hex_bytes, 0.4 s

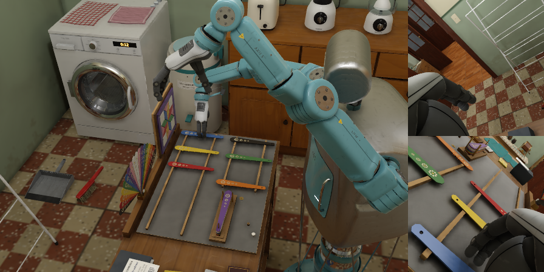R -50 1190 1477, 1 100 -3, -21 -3 -98, 28, tips 16 26 124, 24 68 126, 7 68 126. L -72 589 891, 0 100 0, 99 0 12, 96, tips 15 12 123, 21 -106 124, 4 -106 125. Base. Camera 1225, -3 63 77, 100 4 0

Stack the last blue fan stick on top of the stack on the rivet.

7F17F7874800800800CC07FE8418008007BF8008017CE801800800800800800800000800800800800800800800800800800800800
